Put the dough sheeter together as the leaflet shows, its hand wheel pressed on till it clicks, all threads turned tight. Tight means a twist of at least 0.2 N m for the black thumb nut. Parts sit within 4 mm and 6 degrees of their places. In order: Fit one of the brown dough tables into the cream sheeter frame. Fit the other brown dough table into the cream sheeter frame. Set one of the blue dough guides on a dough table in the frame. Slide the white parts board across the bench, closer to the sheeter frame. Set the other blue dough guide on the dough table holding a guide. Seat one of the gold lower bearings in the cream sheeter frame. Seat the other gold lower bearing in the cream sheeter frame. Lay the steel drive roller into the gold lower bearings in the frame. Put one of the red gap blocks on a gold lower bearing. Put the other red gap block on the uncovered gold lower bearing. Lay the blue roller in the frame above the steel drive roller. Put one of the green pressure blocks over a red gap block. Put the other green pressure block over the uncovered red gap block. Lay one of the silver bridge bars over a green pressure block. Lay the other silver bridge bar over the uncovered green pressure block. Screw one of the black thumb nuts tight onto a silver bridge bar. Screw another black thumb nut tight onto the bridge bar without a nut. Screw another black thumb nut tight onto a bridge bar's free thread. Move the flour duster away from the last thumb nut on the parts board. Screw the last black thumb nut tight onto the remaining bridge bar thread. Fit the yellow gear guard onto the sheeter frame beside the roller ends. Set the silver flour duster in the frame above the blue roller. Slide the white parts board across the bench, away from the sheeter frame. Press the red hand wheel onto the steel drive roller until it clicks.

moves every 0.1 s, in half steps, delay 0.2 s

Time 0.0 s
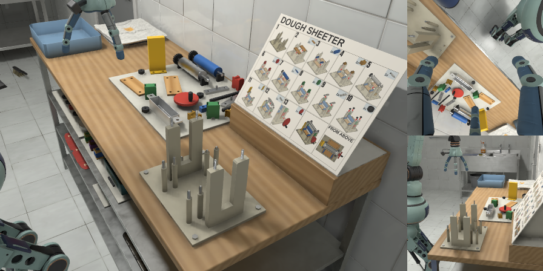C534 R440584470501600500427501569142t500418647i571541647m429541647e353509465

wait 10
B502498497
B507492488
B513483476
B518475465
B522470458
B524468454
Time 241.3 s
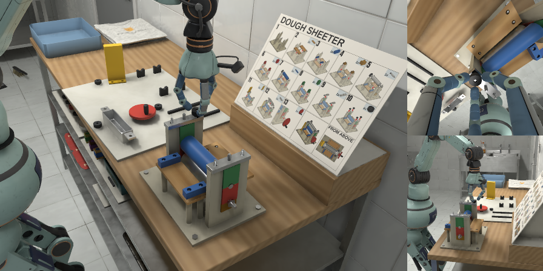C534 R501614448500600500452500412027t500480645i519512646m480511647e418525454

R500500500501384498500
R500500500501384498500t500499500
R498500499502382501500
R500500500502382501500
R501500498502382501500
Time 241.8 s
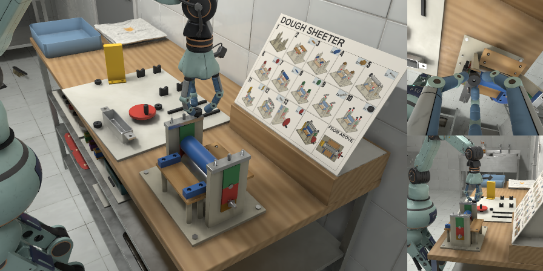C534 R501614448500600500557500418029t500478646i520512646m480511647e418525454

R500500500500382500500
R500500500500382500500
R500500500502382501500
R500500500502382501500
R500500500502382501500
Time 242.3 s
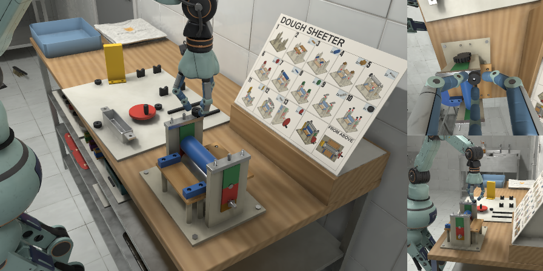C534 R501614448500600500599500514030t500477646i520512646m480511647e418525454

R500502500500384500500
R500510500500382500500
R500516500502390501500t500504500i497498500m505497499
R500512500502432501500m505497499
R500504500500474500500t500504500i496498500m505497500
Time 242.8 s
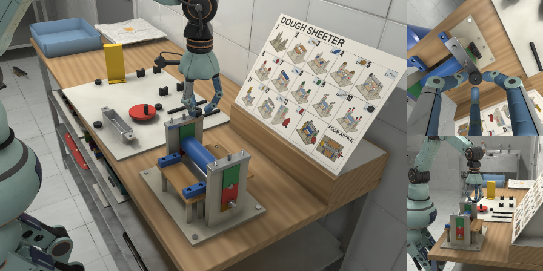C534 R501615448500600500532500595029t500477646i520512646m481511647e419526454

Rt500499500i501500500m504498500
Rt500504499i495496498m505497498
Rt500514494i484489491m516491491
R500500500500508500500t500519491i477486486m521488486
R500498500500548500500
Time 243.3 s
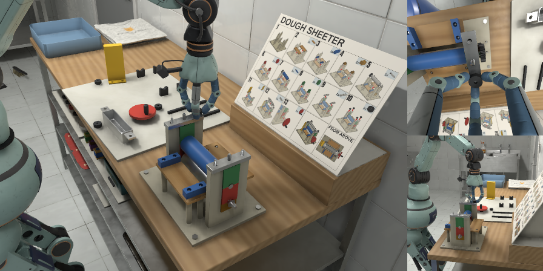C534 R501616448499600500512500599022t500481646i518511646m486508646e419526454

R500498500498588499500
R500498500498606499500t500518491i477487486m520487486
R500498500498610499500t500521489i474485484m522485484
R500498500500612500500t500523487i472484481m525483481
R499498502500610500500t500524486i471483480m526482480
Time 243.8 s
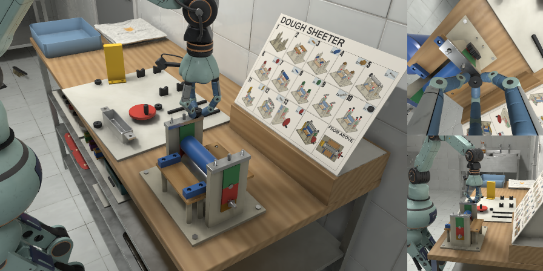C534 R501616447500600500577501564020t500482646i517510646m487509645e419526454

R501498503498614499500m526483479
R501498503498612499500i472484480
R501498503498612499500
R501498503498612499500
R503498503498610499500
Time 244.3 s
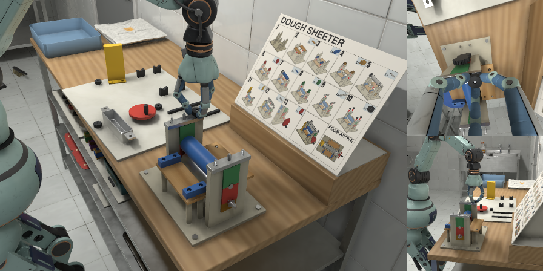C534 R501616447499600500594501465019t500482646i516510646m487508645e419526454

R504498501498608499500
R504498501499584497500i473484481m526482479
R506498502499560497500
R506498502500550500500
R506498502500546500500
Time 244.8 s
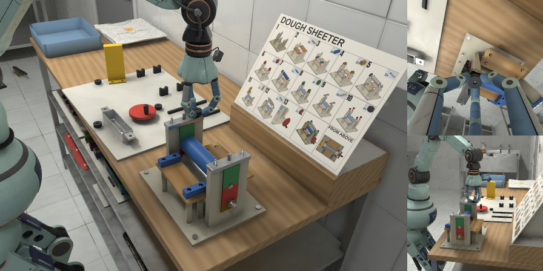C534 R500616447500600500531500405019t500482646i516510645m487508646e419526454

R506498502498546499500
R506496502499546497500
R506498500501546498500m525480479
R506498500500546500500
R506498500498546499500i471488481m523476479
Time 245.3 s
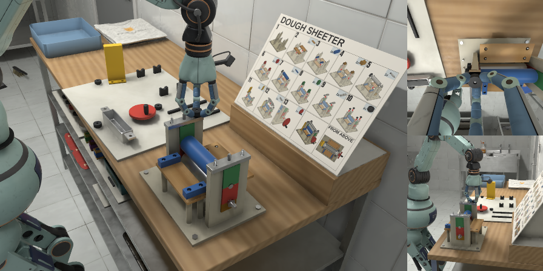C534 R500616447500600500493500400019t500482646i517507645m489511645e419526454

R506498500499544497500
R506498500499534497500i469490481m522474478
R506496500500524500500
R506496500500518500500i470491481m521473478
R506498500501516498500
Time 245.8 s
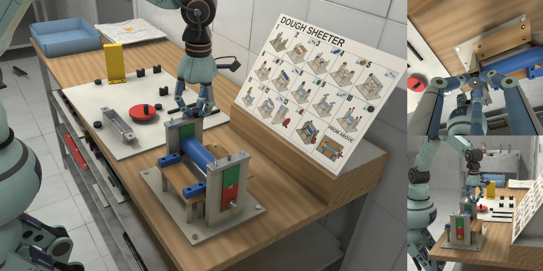C534 R500616448499600500460500408019t500482646i517507645m489512645e419526454

R506498500499516497500
R504496500498518499500i470491482m521472478
R504496500500528500500
R506498500500538500500
R504498500498534499500i470493482m521471477
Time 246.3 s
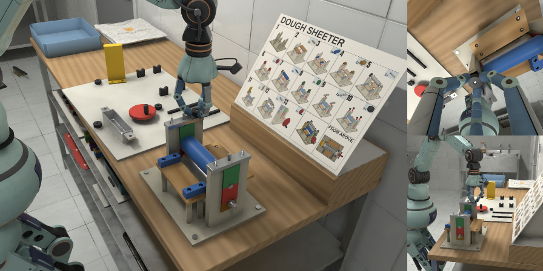C534 R500616448499600500444500417019t500482646i517507645m488512646e419526454

R500500500500484500500
hold
Ri470493482m521471477
hold
hold
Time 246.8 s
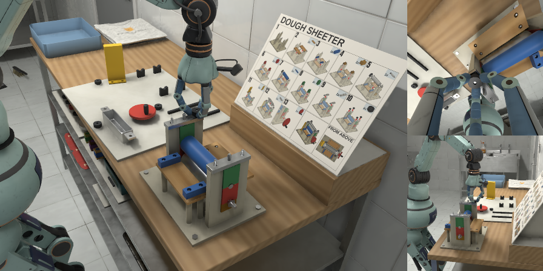C534 R500616448499600500444500417019t500482646i515510645m487510646e419526454

Rt500512494i485495493m513485490
Rt500501500i500499500m501500500
Rt500498500i502500500m498501500
Rt500497500i503501500m497501500
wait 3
Ri499500500
hold
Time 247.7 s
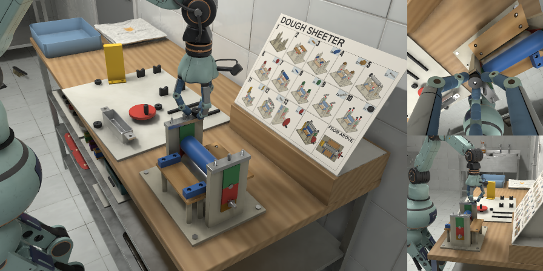C534 R500616448499600500444500417026t500478646i518511646m483512646e419526454

Ri500501500m498500500
hold
R500490500i501500500
R500470500t500499500m498500500
R497456503500494500500i502500501
R489452511500486500500t500499501
R480462524500474500500t500499501
R470476538503458499500
